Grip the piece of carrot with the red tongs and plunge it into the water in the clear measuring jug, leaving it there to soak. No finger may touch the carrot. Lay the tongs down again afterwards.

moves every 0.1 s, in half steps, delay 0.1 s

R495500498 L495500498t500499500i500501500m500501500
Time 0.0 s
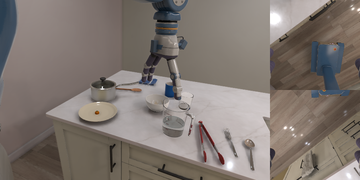C524 R576548267500600500452500588126t500425646i512574647m488574647e500480226 L522548366500600500547500412126t500575645i512426647m488426647e446480325

R496496497 L499500498502498499500t500488500i500512500m500512500
L505504502503496501500i500512500m500512500
R496498497 L515516506504490500500t500489500i500511500m500511500
L525528511507484501500t500493499i500511499m500511499
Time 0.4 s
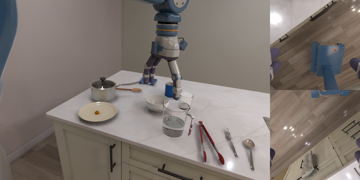C524 R576547267500600500452500588126t500425646i512574647m488574647e500480226 L524549367500600502550502414108t500563646i512438647m488438647e448481325

L537540516512478500500t500494500i500511500m500511500
L547550519515474498500t500494500i500511500m500511500
L555560520517470497500t500494500i500512500m500512500
L555566517516470496500t500493500i500512500m500512500
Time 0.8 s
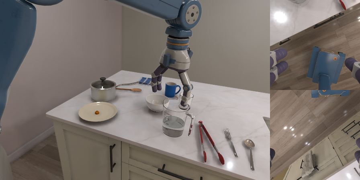C524 R576547267500600500452500588126t500425646i512574647m488574647e500480226 L535561372498599513567510426085t500555646i512453647m488453647e459486326

L557570512518470495500t500492500i500511500m500511500
L555572508517472493500t500491500i500505500m500505500
L553572505516474491500t500491500i500504500m500504500
L553574500514476488500t500491500
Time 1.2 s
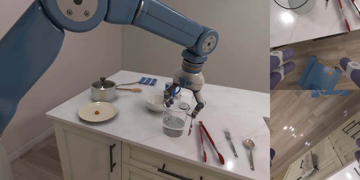C524 R576547267500600500452500588126t500425646i512574647m488574647e500480226 L546575375499598522579514441069t500546646i512460647m488460647e471496326

L550574495512476489500t500501500i500503500m500503500
L550578490511478487500t500492499i500510499m500510499
L547578485508480486500t500497500i500503500m500503500
L547580481508480486500t500487498i500508499m500508499
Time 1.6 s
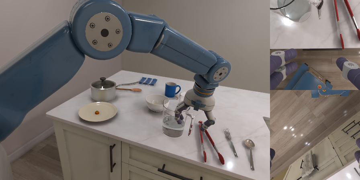C524 R576547267500600500452500588126t500425646i512574647m488574647e500480226 L558591374502596529589512456056t500540645i512467646m488467646e481507325

L542576477507482484500t500499500i500495500m500495500
L539576471506484485500t500501500
L531564473504486486500
L522554474500488488500
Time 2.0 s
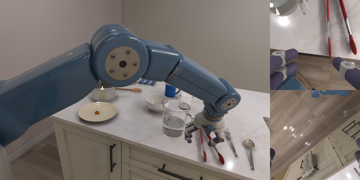C524 R576547267500600500452500588126t500425646i512574647m488574647e500480226 L567606370506594534595505468058t500538645i512463646m488463646e488518323

L513540479500492491500
L505526484501496493500
L499512489
hold
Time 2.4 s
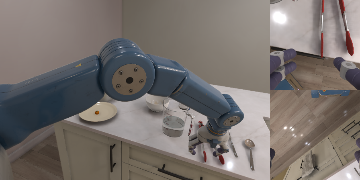C524 R576547267500600500452500588126t500425646i512574647m488574647e500480226 L570613367510593535596501472059t500539645i512462646m488462646e491522322

hold
hold
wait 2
L493496495
hold
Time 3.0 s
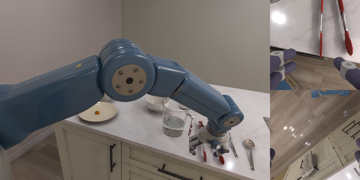C524 R576547267500600500452500588126t500425646i512574647m488574647e500480226 L570613367510593535596500472059t500539645i512462646m488462646e491522322

hold
hold
L494502497t500493500i500507500m500507500
L496508500t500488500i500512500m500512500
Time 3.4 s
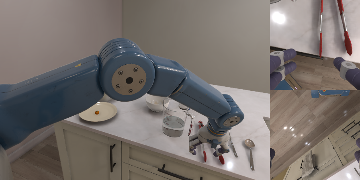C524 R576547267500600500452500588126t500425646i512574647m488574647e500480226 L571613367510593535596500472057t500538645i512463646m488463646e491522322

L496516505499500503500t500488500i500512500m500512500
L498524508t500488500i500512500m500512500
L496530509499500503500t500489500i500512500m500512500
L491536509498500505500t500497500i500502500m500502500
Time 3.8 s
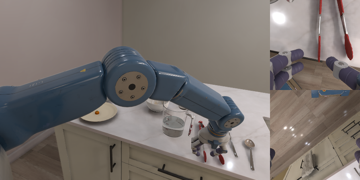C524 R576547267500600500452500588126t500425646i512574647m488574647e500480226 L573617370509593534596501472028t500523645i512477646m488477646e492528325

L488538507t500490497i500507498m500507498
L484540504t500498500i500501500m500501500
L477538499t500490497i500508498m500508498
L472536495498500505500t500499501i500502501m500502501
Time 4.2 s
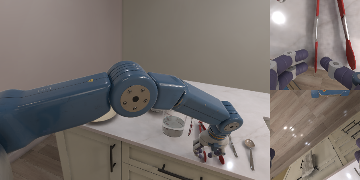C524 R576547267500600500452500588126t500425646i512574647m488574647e500480226 L575622373509594534596501472017t500517644i512482646m488482646e494535328

L470530492t500498501i500503501m500503501
L468528493t500499502i500502501m500502501
Lt500497501i500504501m500504501
Lt500496500i500505500m500505500
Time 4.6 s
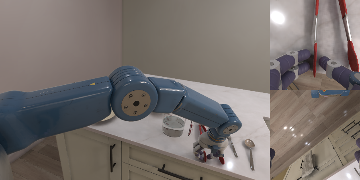C524 R576547267500600500452500588126t500425646i512574647m488574647e500480226 L575624373509594534596501473011t500514645i512486647m488486647e494537329

Lt500495500i500505500m500505500
Lt500495500i500506500m500506500
Lt500495500i500505500m500505500
Lt500499500i500501500m500501500
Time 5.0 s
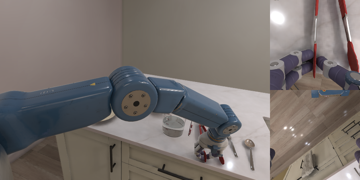C524 R576547267500600500452500588126t500425646i512574647m488574647e500480226 L575624373509593534596500473002t500509646i512490647m488490647e494537329

Lt500492496i500506497m500506497
Lt500484492i500512494m500512494
Lt500479488i500516492m500516492
hold
L465518487i500516493m500516493
hold
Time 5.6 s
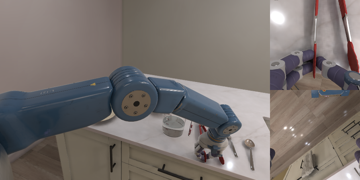C524 R576547267500600500452500588126t500425646i512574647m488574647e500480226 L575624373509594534596501473000t500508645i512491646m488491646e494537329

hold
hold
L464514488497502506500t500478487i500518491m500518491
L462508489495504507500
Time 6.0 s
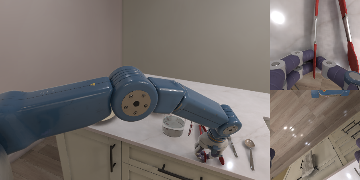C524 R576547267500600500452500588126t500425646i512574647m488574647e500480226 L575624373509594534596501472000t500508645i512491646m488491646e494536329

L459500489493506508500
L456492488491508508500
L451484486488512507500
L448476485485516506500
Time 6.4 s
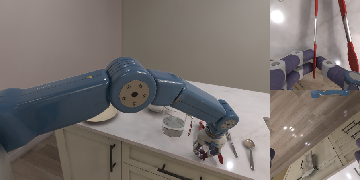C524 R576547267500600500452500588126t500425646i512574647m488574647e500480226 L572620372510595529594501466000t500508645i512491646m488492646e492529329

L450476484485516506500
L457478485490514506500
L465488487493510504500
L474492490495508503500
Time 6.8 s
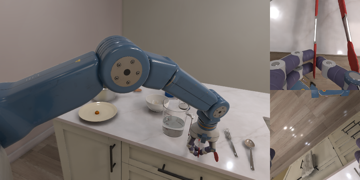C524 R576547267500600500452500588126t500425646i512574647m488574647e500480226 L564615370510598520590500457000t500508645i512492646m488492646e488519329

hold
hold
L495496496
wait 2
L490496494500502500500
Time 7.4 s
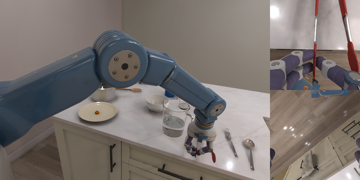C524 R576547267500600500452500588126t500425646i512574647m488574647e500480226 L564615369509598519590500456000t500508645i512492646m488492646e487518329

L483498494500506500500
L471498489499512498500
L458498487499516498500
L442496482499522498500
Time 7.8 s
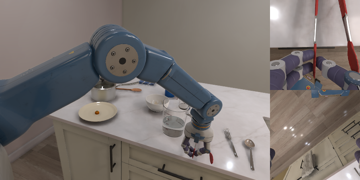C524 R576547267500600500452500588126t500425646i512574647m488574647e500480226 L559615368511598518586500450000t500508645i512492646m488492646e485513328

L427496481500526500500
L416496481500530500500
L405496482498532501500
L401496491500534500500
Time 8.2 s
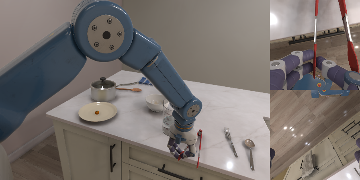C524 R576547267500600500452500588126t500425646i512574647m488574647e500480226 L543615365515598516574500433000t500508645i512492646m488492646e477502325

L402496502501534502500
L410496511501534502500
L418496518499534503500
L430496526498534501500
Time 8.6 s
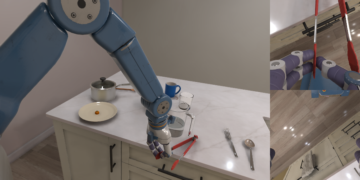C524 R576547267500600500452500588126t500425646i512574647m488574647e500480226 L525615367518598512556500417000t500508645i512491646m488492646e465493333

L440496532498534501500
L445498540498534501500
L445496549501534502500
L444496556501534502500
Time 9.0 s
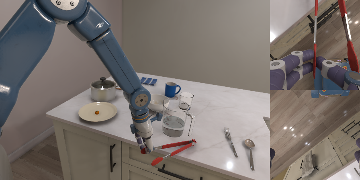C524 R576547267500600500452500588126t500425646i512574647m488574647e500480226 L514614374520598505533498406000t500508645i512491646m488492646e450493350

L446496563501532502500
L444496568501534502500
L444498572503536501500
L444498575503536501500
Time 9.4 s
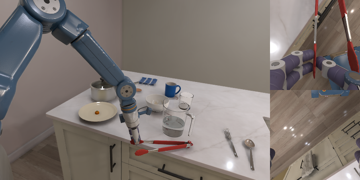C524 R576547267500600500452500588126t500425646i512574647m488574647e500480226 L505614387522598500508498400000t500508645i512492646m488492646e431500368

L444498575503534501500
L444496572502532503500
L447496573502532503500
L451496571501530502500
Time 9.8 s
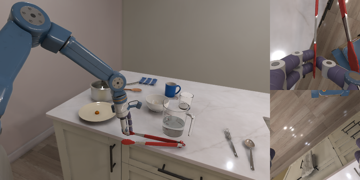C524 R576547267500600500452500588126t500425646i512574647m488574647e500480226 L496615402521598496483499401000t500508645i512492646m488492646e417511378

L456498568499528503500
L460496564499526503500
L466496562501526502500
L471496560501526502500
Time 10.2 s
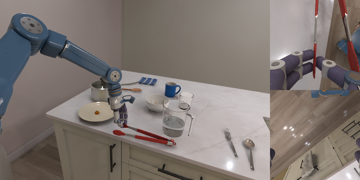C524 R576547267500600500452500588126t500425646i512574647m488574647e500480226 L490615417519598491461499408000t500508645i512492646m488492646e415517381

L477498554498524501500
L484502553497524499500
L490506547498522497500
L494512542497520495500
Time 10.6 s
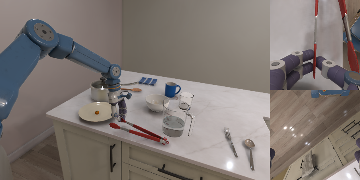C524 R576547267500600500452500588126t500425646i512574647m488574647e500480226 L489616427519597486448497415000t500508645i512492646m488492646e423520383

L495516540494518494500
L497520536493518492500
L501518530494516490500
L501516522496514489500
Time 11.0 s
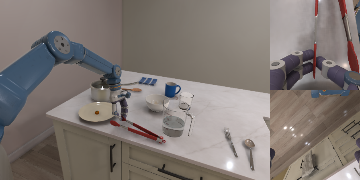C524 R576547267500600500452500588126t500425646i512574647m488574647e500480226 L490621436522595478437497423000t500508645i512492646m488492646e434529385

L500510512497512490500t500483491i500514493m500514493
L497506504498510492500t500494497i500505498m500505498
L497502499500506496500t500501500i500499500m500499500
L494498497499502498500t500503500i500497500m500497500
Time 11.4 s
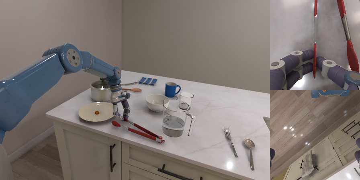C524 R576547267500600500452500588126t500425646i512574647m488574647e500480226 L492624438525593475431499428001t500509645i512491647m488491646e438536385

Lt500504500i500495500m500495500
Lt500518500i500483500m500483500
Lt500525500i500478500m500477500
Li500480500m500480500
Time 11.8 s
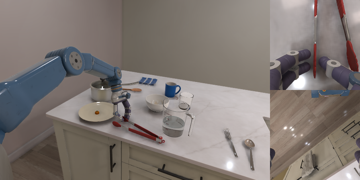C524 R576547267500600500452500588126t500425646i512574647m488574647e500480226 L492624439526593474430499428037t500528646i512474647m488473647e439537385

hold
hold
L489494492
L487490493m500499500
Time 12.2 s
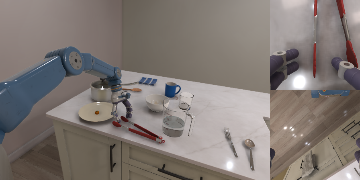C524 R576547267500600500452500588126t500425646i512574647m488574647e500480226 L492624439526593474430499428053t500536645i512465647m488466647e439537385

L486484492
L490476490
L495468487501498502500
L509464479503496505500
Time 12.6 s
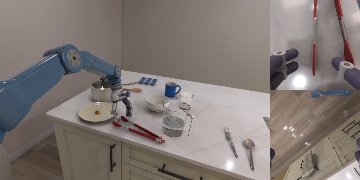C524 R576547267500600500452500588126t500425646i512574647m488574647e500480226 L493620438526593474430499428053t500536645i512465647m488465646e438534385

L520462470504496507500
L536464457504494511500
L548470446506494515500
L558476435509492516500
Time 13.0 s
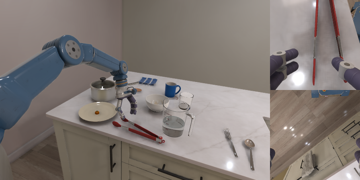C524 R576547267500600500452500588126t500425646i512574647m488574647e500480226 L503613430518596479433496426053t500536645i512465647m488465646e442526381

L560482427512492516500
L557484422516490516500
L548486422517490514500
L535486432515492510500
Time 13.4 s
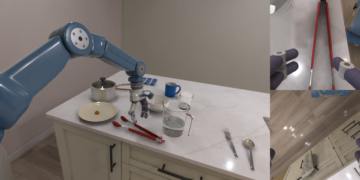C524 R576547267500600500452500588126t500425646i512574647m488574647e500480226 L515611417510599489437497422053t500536645i512465647m488465646e451516372

L524490445512494509500
L514492464508494507500
L506496478506496503500
L499496489
